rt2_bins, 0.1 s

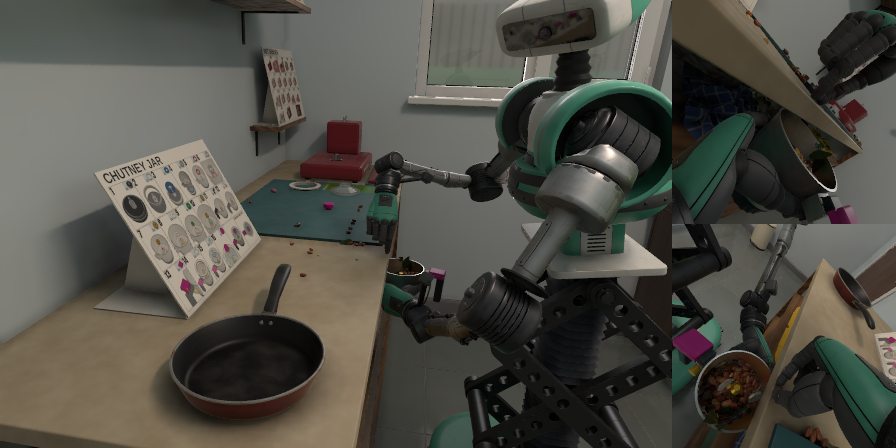R 384 -146 815, 0 0 -100, 0 100 0, 0, tips 15 38 124, 16 56 125, 6 44 75, -10 40 66, -21 39 59. L 341 -153 720, -20 -98 -6, -98 20 0, 96, tips 11 8 124, 21 -112 120, 3 -107 125, -13 -103 122, -28 -101 104. Base. Camera 342 967 1244, 15 -94 -32, -99 -17 3

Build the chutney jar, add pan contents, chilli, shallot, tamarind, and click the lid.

0 128 128 128 128 128 128 255 128 128 128 128 128 128 128 128 128 128 128 128 128 128 128 128 128 128 128 128 128 24 128 128 128 128 128 128 128 128 128 128 128 128 128 128 128 128 128 128
